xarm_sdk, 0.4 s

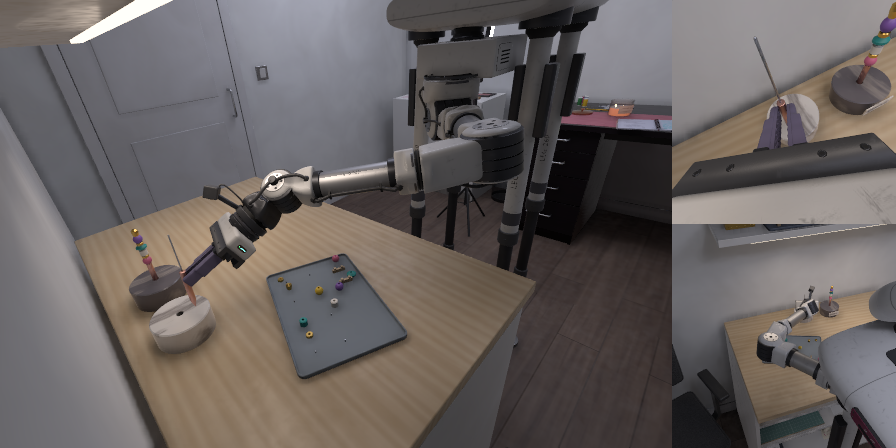R 932 -124 121, 82 -29 -50, -34 -94 -1, 10. Base. Camera 1066 414 458, -60 -64 -48, -69 71 -9
arm.set_servo_cartesian([932.0, -123.6, 120.7, -179.1, -60.2, -20.8])
arm.set_gripper_position(76)
base.move(0.0, 0.0, 0.0)

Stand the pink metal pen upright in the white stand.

arm.set_servo_cartesian([955.5, -137.7, 118.7, -179.2, -60.2, -20.8])
arm.set_gripper_position(0)
base.move(-0.1, 0.0, 0.0)
